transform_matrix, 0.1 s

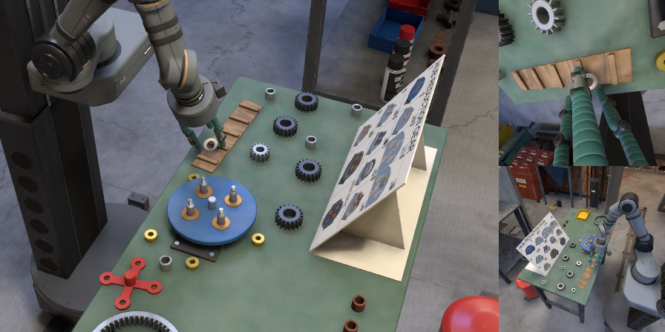R 379 -33 32, 5 40 -91, 34 -87 -36, 52. Base. Camera 854 -1175 1135, -22 68 -70, 94 34 3
matrix: 0.938 0.342 0.052 0.379 0.293 -0.868 0.401 -0.033 0.182 -0.361 -0.915 0.032; gripper: 0.052
base: 0.000 0.000 0.000

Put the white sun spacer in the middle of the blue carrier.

matrix: 0.938 0.342 0.056 0.378 0.293 -0.868 0.401 -0.032 0.186 -0.360 -0.914 0.027
